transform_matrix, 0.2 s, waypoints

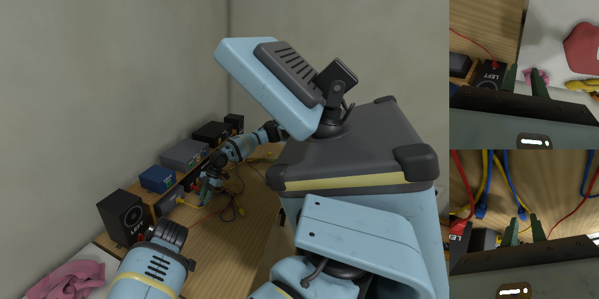R 549 -109 30, 15 48 -86, -95 31 0, 25. L 470 284 140, 50 0 -87, 0 100 0, 28. Base. Camera 111 492 706, 41 -77 -48, -89 -46 -1
right matrix: -0.269 -0.951 0.152 0.549 -0.822 0.309 0.479 -0.109 -0.503 0.004 -0.864 0.030; gripper: 0.025
left matrix: -0.865 0.003 0.501 0.470 0.002 1.000 -0.003 0.284 -0.501 -0.001 -0.865 0.140; gripper: 0.028
base: 0.000 0.000 0.000

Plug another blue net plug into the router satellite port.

right matrix: -0.269 -0.951 0.154 0.549 -0.822 0.310 0.478 -0.109 -0.502 0.002 -0.865 0.030; gripper: 0.029
